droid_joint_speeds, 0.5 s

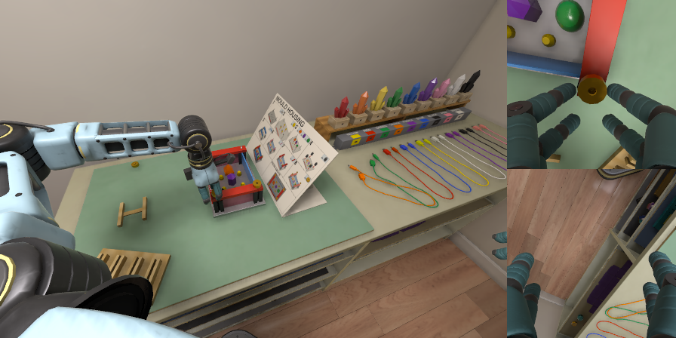R joints -25 119 30 107 116 -85 -46, 431 -340 274, 0 0 -100, 24 97 0, 112, tips 19 -66 131, 19 66 131, -19 66 131, -19 -66 131. L joints 99 78 -110 119 -94 80 -86, 402 326 118, 0 1 -100, -59 -81 -1, 30, tips 19 23 131, 19 -23 131, -19 -20 130, -19 20 130. Torso joints 701. Base. Head 27 45. Camera 125 36 604, 63 32 -71, 45 -89 0

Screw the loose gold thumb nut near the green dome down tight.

[0.00, 0.00, 0.00, 0.00, 0.00, 0.00, 0.00, 0.00, 0.000, 0.000, 0.000, 0.000, 0.000, 0.000, 0.000, 0.000, 0.000, 0.000, 0.000, 0.000, 0.05, -0.11, -0.05, 0.04, 0.01, -0.01, 2.22, 0.72, 0.000, 0.002, -0.001, 0.000, 0.000, 0.000, 0.000, 0.000, 0.000, 0.000, 0.003, 0.001, -0.002, 0.000, 0.000, 0.000, 0.00, 0.00]
